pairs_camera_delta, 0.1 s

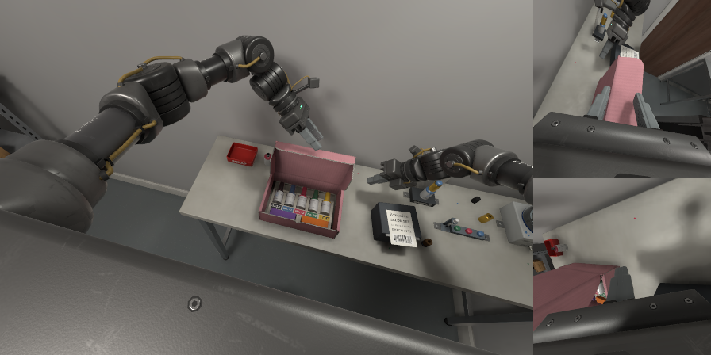R 357 11 811, -48 21 85, 84 39 38, 0. L 142 -103 672, 66 67 33, -25 62 -74, 42. Base. Head 15 58. Camera 794, 0 -54 -84

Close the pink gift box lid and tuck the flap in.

R: position x=+0 y=+0 z=-1 grip=+1 | L: position x=+1 y=-6 z=+10 rotation rx=-5.5 ry=-1.5 rz=+0.4 | base forward=+0 left=+0 turn_left=+0.0 | head pan=+0.1 tilt=+0.0
